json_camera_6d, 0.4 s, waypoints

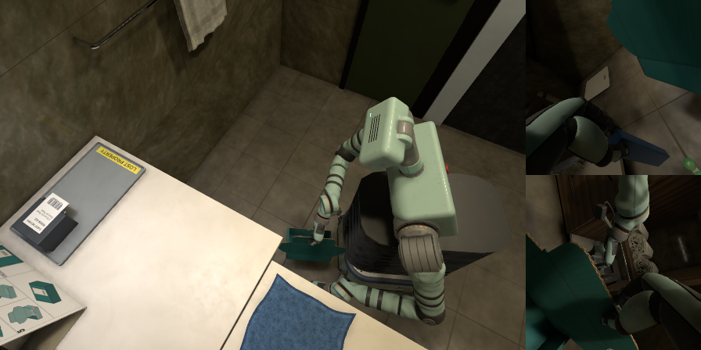R 209 278 1317, -32 44 84, -10 87 -49, 0, tips 12 35 104, 17 44 105, 4 45 104. L 238 503 1349, 7 49 87, 97 15 -17, 10, tips 12 -27 104, 17 -49 105, 4 -50 105. Base. Camera 1757, -2 -49 -87
{"right": {"position": [0.209, 0.278, 1.317], "rotation": [0.942, 0.239, 0.235, -0.099, 0.868, -0.487], "gripper": 0.000, "thumb": [0.012, 0.035, 0.104], "index": [0.017, 0.044, 0.105], "middle": [0.004, 0.045, 0.104]}, "left": {"position": [0.238, 0.503, 1.349], "rotation": [0.215, -0.860, 0.463, 0.974, 0.154, -0.167], "gripper": 0.010, "thumb": [0.012, -0.027, 0.104], "index": [0.017, -0.049, 0.105], "middle": [0.004, -0.050, 0.105]}, "base": [0.000, 0.000, 0.000]}

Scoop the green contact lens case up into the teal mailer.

{"right": {"position": [0.211, 0.303, 1.361], "rotation": [0.942, 0.241, 0.235, -0.099, 0.865, -0.493], "gripper": 0.000, "thumb": [0.015, 0.061, 0.090], "index": [0.016, 0.026, 0.097], "middle": [0.004, 0.038, 0.101]}, "left": {"position": [0.249, 0.540, 1.374], "rotation": [0.246, -0.860, 0.447, 0.963, 0.162, -0.217], "gripper": 0.000, "thumb": [0.013, -0.045, 0.098], "index": [0.017, -0.037, 0.101], "middle": [0.004, -0.044, 0.103]}, "base": [0.000, 0.000, -0.001]}
